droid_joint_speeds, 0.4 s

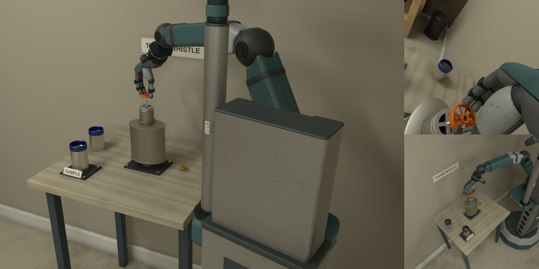R joints -78 23 76 44 0, 176 627 1046, 0 0 -100, 20 98 0, 37, tips 15 14 125, 21 65 126, 4 66 126. Torso joints 491. Base. Camera -764 -304 1458, 74 54 -40, 59 -80 2

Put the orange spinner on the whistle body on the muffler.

[-0.01, -0.01, 0.04, -0.03, 0.00, 0.77, 0.000, 0.000, 0.000, 0.000, 0.000, 0.000, 0.000, 0.000, 0.000, 0.000, 0.000, 0.000, 0.000]
